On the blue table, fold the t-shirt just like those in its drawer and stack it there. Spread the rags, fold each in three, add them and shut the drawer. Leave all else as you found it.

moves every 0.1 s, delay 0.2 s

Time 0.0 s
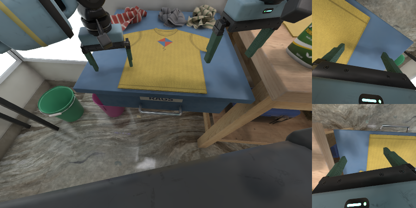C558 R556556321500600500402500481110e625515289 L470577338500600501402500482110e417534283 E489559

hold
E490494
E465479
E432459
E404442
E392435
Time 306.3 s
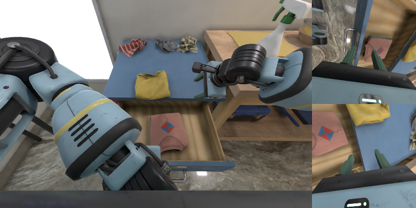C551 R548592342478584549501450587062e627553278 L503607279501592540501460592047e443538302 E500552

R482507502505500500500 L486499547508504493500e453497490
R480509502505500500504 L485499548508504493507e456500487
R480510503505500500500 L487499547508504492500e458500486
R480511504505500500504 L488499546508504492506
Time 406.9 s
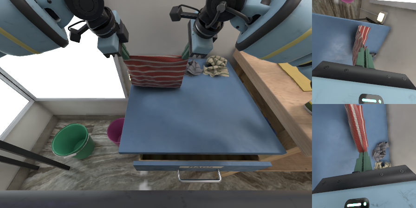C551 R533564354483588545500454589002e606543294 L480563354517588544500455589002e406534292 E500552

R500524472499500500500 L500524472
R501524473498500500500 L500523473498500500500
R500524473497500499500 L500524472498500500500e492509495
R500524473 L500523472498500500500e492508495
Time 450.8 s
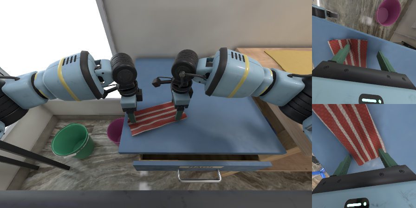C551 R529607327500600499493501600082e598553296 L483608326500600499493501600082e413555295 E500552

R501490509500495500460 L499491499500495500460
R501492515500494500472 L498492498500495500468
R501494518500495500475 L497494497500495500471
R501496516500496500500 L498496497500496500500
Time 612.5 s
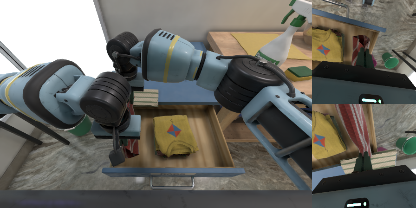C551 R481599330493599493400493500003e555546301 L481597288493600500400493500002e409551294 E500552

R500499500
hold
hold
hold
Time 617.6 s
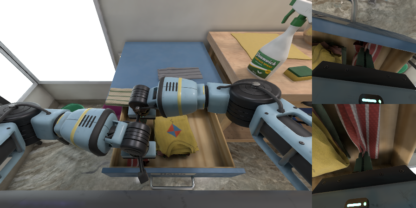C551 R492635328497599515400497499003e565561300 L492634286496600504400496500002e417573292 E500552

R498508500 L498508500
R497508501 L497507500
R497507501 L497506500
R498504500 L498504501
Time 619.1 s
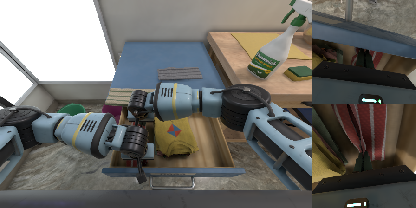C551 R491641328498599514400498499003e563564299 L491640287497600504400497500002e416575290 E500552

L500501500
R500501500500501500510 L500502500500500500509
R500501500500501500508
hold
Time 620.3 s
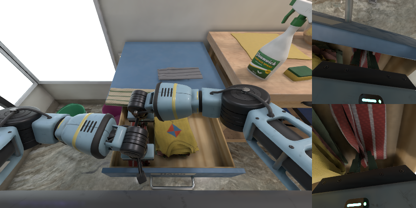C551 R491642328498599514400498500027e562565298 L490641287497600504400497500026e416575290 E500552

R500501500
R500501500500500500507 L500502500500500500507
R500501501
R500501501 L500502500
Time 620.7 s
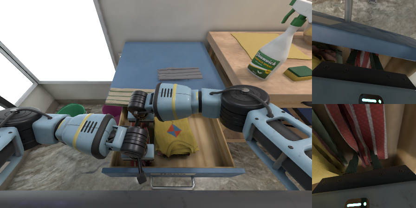C551 R491642328498599514400498500041e562565298 L490641287497600504400497500041e416576290 E500552

R500501500
R500501500 L500502500
R500501500
hold
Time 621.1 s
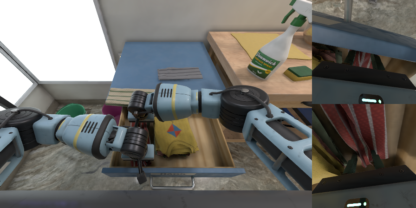C551 R491643328498599514400498500042e562565298 L491642287497600505400497500042e416576290 E500552

hold
hold
hold
hold
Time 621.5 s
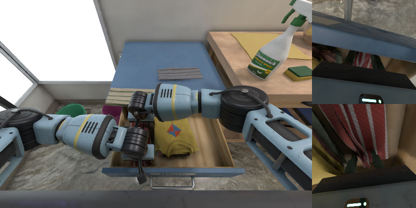C551 R491643328498599514400498500042e562565298 L491642287497600505400497500042e416576290 E500552

hold
R500495500 L500494500
R500488500500499500497 L500488500500500499500
R500481501501499499500 L500481500
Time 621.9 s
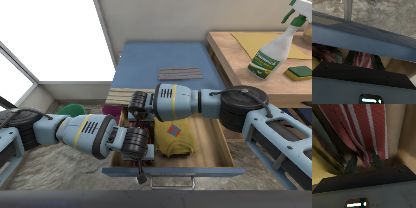C551 R491643328498599514400498500042e562565298 L491642287497600504400497500042e416576290 E500552

R499478501 L500477500
R498476500 L500475500501500500500
R500476500 L501475499
R499476500 L500475499e500485506
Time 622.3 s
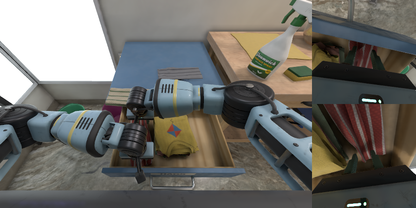C551 R491636328499599515400499499039e563561299 L490635287498600505400498500042e415573291 E500552

R499476499501500500503 L500475499
R498475498 L498475499
R498476498 L498476498
R497475498 L497476498
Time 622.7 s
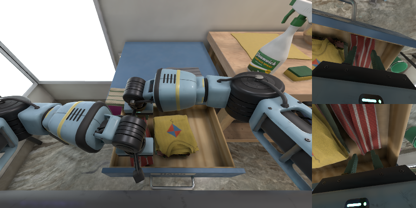C551 R490625328498599516400499499040e564556301 L490624286498600506400498500042e415567293 E500552

R497476498 L496476498
R497481498 L496481498
R497487498 L498487499
R498493499 L499494500
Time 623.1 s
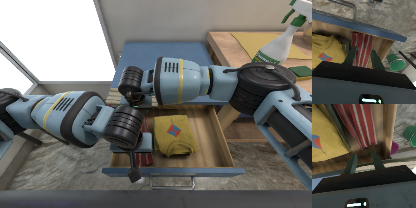C551 R489614327499599516400499499042e564549302 L489612285498600506400498500042e414561294 E500552

hold
hold
L500500500
R500501500499500500495 L500500500500500500495
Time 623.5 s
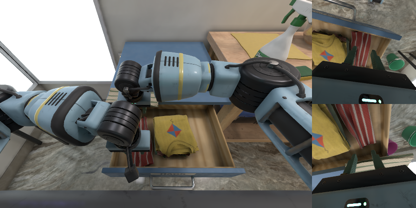C551 R488611327499599516400499499042e564548302 L488610285498600505400498500042e413561294 E500552

R497504499 L498504502
R494508499499500500488 L495508504502500499487
R490513499498500500500 L491513505503500499500
R488515499497500499492 L490515506503500500491
R488516498497500499500 L490516507503500500500
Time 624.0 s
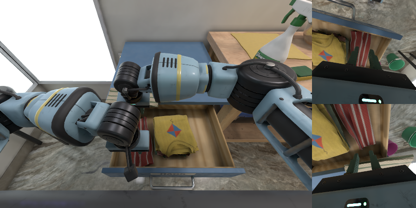C551 R487613327499599515400499499028e562549301 L487612286499600507400499500028e412561293 E500552

R489516498497500500491 L490516507503500499491e488502493
R490516499498500500500 L492516506504500499500
R492515499498500500495 L493515506504500500496
R494515499497500500500 L495516504503500500500
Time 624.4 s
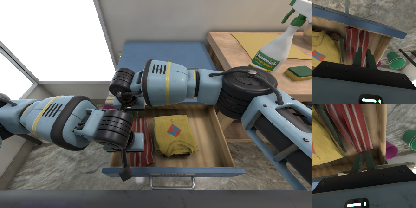C551 R482619326499599510400500499011e556553300 L483619289499599511400500500010e407564290 E500552

R496515499497500499495 L497515503503500499495
R498515499 L498515501503500499500
R499514499499500500500 L499514501
R500514500 L500514500
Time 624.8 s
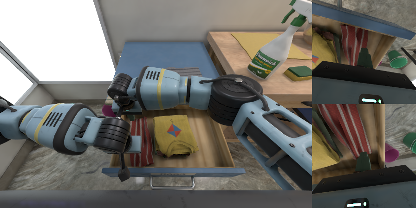C551 R479627325501600506400501499000e551558298 L481626291500599516400500500000e404567287 E500552

R500514500 L500514500
R500514500 L500514500
R500513500 L500514500
R501513500 L501513500
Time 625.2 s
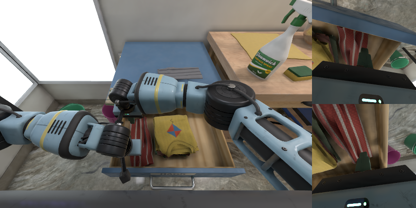C551 R479633325500600505400500500000e550562297 L481632291500598517400500500000e404571286 E500552

R501512500 L501513500
R500510500 L501510500
R500507500 L500507500e502500501
Le501498501
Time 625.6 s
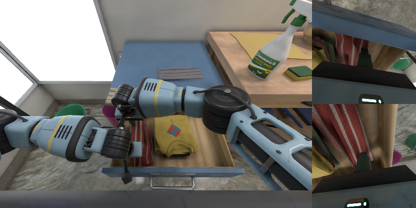C551 R479638325500600505400500499000e549564296 L481638291500598517400500500000e405574285 E500552

hold
hold
hold
R502501500 L502501500
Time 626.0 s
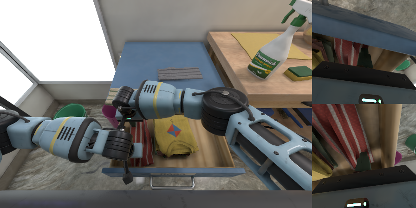C551 R479640325500600505400500499000e549565296 L481639291500598517400501500000e405573286 E500552

R505501500 L505502500
R507501500 L507502500
R508501500 L509501500
R509500501 L509500499
R509499501 L508499499
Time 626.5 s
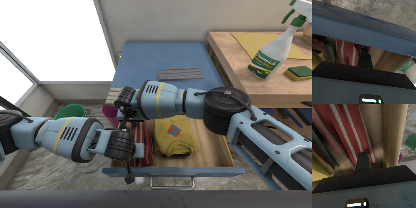C551 R482640325500600505400500499000e552565297 L483640291501598517400501500000e407574286 E500552

R508497500 L508498500
R508495500 L507497501
R508495500 L508497500
R508495500 L508496500
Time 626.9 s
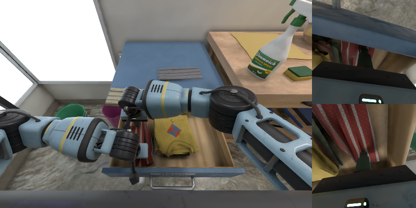C551 R485639326500600505400500499000e556564298 L487639291500598517400500500000e411575288 E500552

R508495500 L508497500
R507495500 L507497500
R506496500 L506497500
R504497500 L504498500
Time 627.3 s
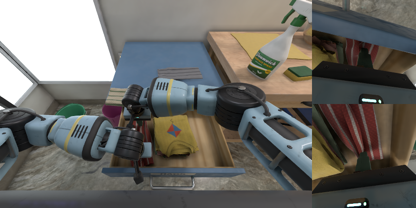C551 R488637325500600505400500499000e559563299 L490638291501598518400501500000e413575289 E500552

hold
hold
hold
hold
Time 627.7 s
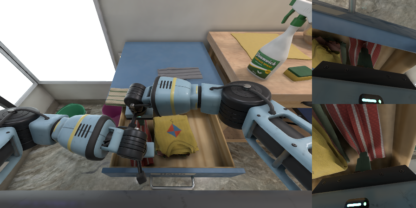C551 R490636326500600505400500499000e561562299 L492637291500598517400501500000e415575290 E500552

hold
R498499501501500500500 L501500500
R495497502502500500500 L502501500
R492496503504500500500 L504501500
R490496504505500500500 L505502500
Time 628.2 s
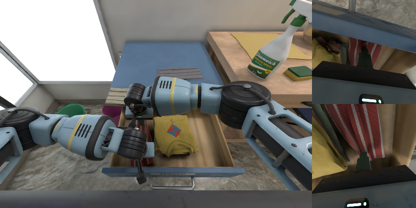C551 R490636326500600506400500499000e560562299 L492637291501598517400501500000e415576290 E500552

R489497504505500500500 L505502500
R490498505505500500500 L504502500
R489500506505500500500 L504502500
R489502506505500500500 L505502500
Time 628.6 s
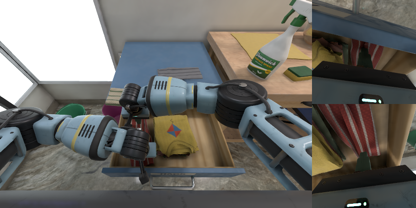C551 R485634328500599513400500499000e556561299 L494638291500598517400501500000e418576290 E500552

R489504506505500500500 L505502500
R490506505506500500500 L504502500
R493507504505500500500 L503502500e504498502
R497508502503500500500 L503503500
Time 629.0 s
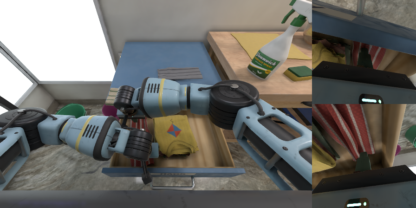C551 R481635330500598520400501500000e551561298 L496639291500598517400501500000e420577290 E500552

R499509501502500500500 L504502500
R500511501502500500500 L503502500
R500510501 L502502500
R500507500
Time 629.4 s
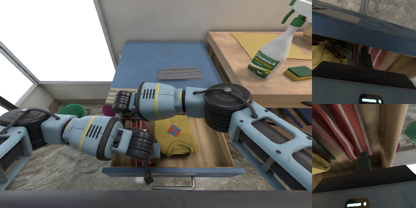C551 R479639331501597525400501500000e550563297 L497640291500598517400501500000e421577291 E500552

R500503500
hold
hold
R502500500
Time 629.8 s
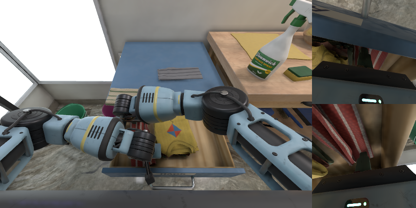C551 R479642331501597526400501500000e549564296 L498640291501598517400501500000e421578291 E500552

R504500500
R507500500
R508500500
R509500500
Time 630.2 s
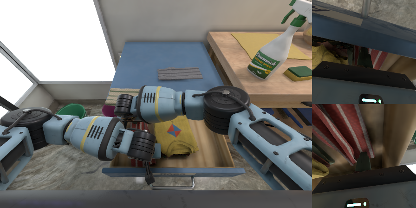C551 R481642331501597526400501500000e551564297 L498640291501598517400501500000e421578291 E500552

R508499499
R508499499
R508498499
R508497499499500500500
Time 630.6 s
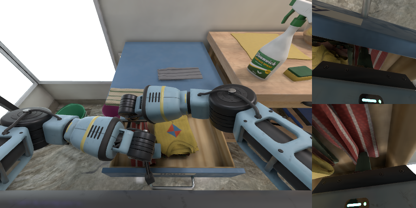C551 R484641331500597526400501500000e554564298 L498640291501598517400501500000e421578291 E500552

R508497499
R508496500499500500500
R508496499499500500500
R508496499498500500500
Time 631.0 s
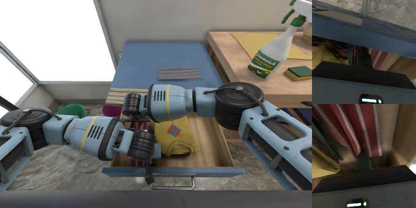C551 R488640331500597525400501500000e558563299 L498640291501598517400501500000e421578291 E500552

R508497499
R508499499499500500500
R509501498499500500500
R508502498498500500500
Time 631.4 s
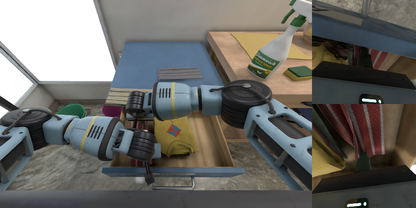C551 R491639330500597523400500499000e562562299 L498640291501598517400501500000e421578291 E500552

R508502499
R508504500
R507505500
R505504500
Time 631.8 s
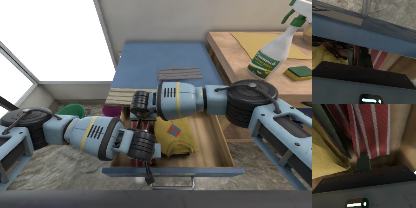C551 R495639330500598521400500500000e565562300 L498640291501598517400501500000e421578291 E500552

R504503500
R502502500
hold
hold
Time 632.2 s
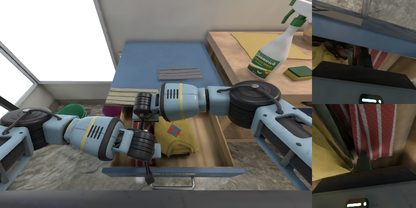C551 R497641330500598521400500499000e567562300 L498640291501598517400501500000e421578291 E500552

hold
L502497500
L503492499
L502488499499500500500
L501485498498500500500
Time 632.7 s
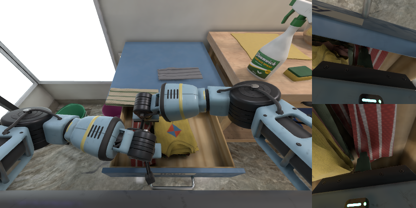C551 R497641330500598521400500499000e567562299 L498639291501598517400501500000e422577291 E500552

L500484498497500500500
L499484497497500500500
L497484497496500500500
L496484497496500500500
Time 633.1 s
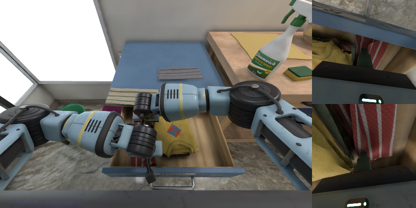C551 R497641330500598521400500499000e567562299 L498632290501599514400501500000e422575292 E500552

L495484497497500500500
L494484497497500500500e495489503
L494487498497500501500
L495491498
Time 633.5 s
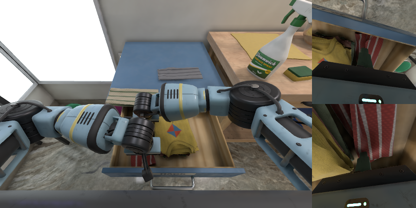C551 R497641330500598521400500499000e567562299 L496626289501600510400501500000e420572293 E500552

L497496499499500500500
hold
hold
hold
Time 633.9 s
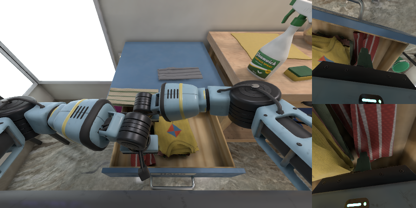C551 R497641330500598521400500499000e567562299 L495623288500600507400500500000e418569293 E500552

L497503499
L492506498
L488510498
L486512497
L486513497
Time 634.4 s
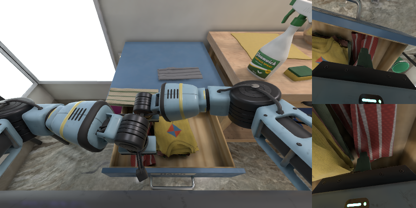C551 R497641330500598521400500499000e567562300 L492625287500600507400500500000e415570292 E500552

L488514497
L491514498
L494513498
L496514499
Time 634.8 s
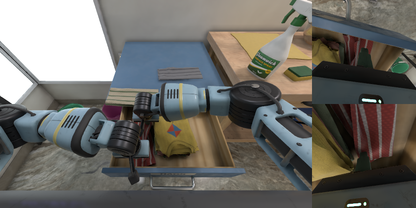C551 R497641330500598521400500499000e567562300 L487631286500600507400500500000e410573288 E500552

L497516499
L498516499
L499515499e500504498
L499511499
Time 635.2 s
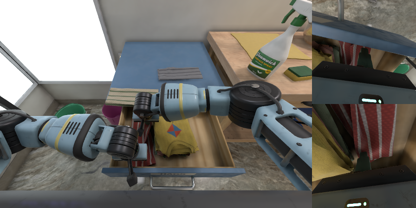C551 R497641330500598521400500499000e567562299 L485637286500600507400500500000e409575287 E500552

L501506500
L504503500
L507501500
L509500500
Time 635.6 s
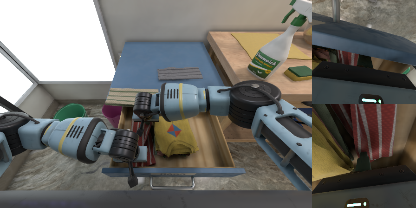C551 R497641330500598521400500499000e567562300 L486641286500600507400500500000e409577286 E500552

L511499500
L511499500
L509499500
L509499500
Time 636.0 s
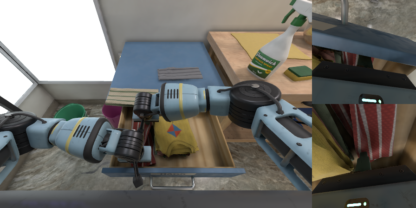C551 R497641330500598521400500499000e567562299 L490640286500600507400500500000e413578288 E500552

L509498500
L509498500
L508498500
L509499500
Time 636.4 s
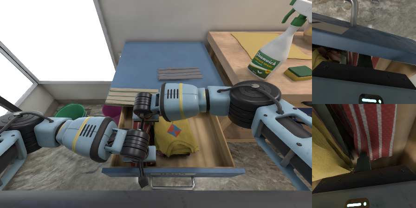C551 R497641330500598521400500499000e567562299 L494640286500600507400500500000e417579289 E500552

L509500500
L509501500
L508502500
L506502500
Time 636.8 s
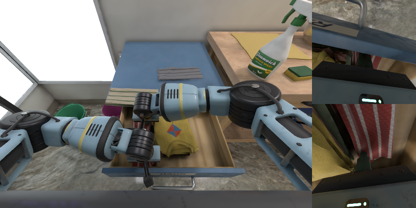C551 R497641330500598521400500499000e567562299 L497640286500600507400500500000e420579289 E500552

L504502500
hold
hold
hold
